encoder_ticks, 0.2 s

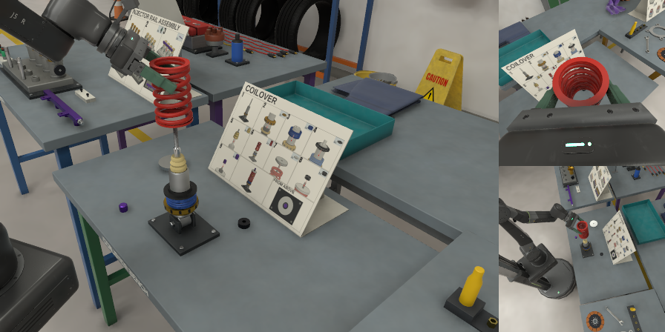R joints 1 14 117 -72 48 -65, 474 -185 413, 35 -72 -60, -90 -43 0, 82. Torso joints 482. Base. Camera -267 -629 724, 80 29 -52, 35 -94 2
2057,2203,3375,1226,2599,1305,82,482,0,0,2048

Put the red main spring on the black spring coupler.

2056,2201,3375,1225,2602,1306,72,483,0,0,2048
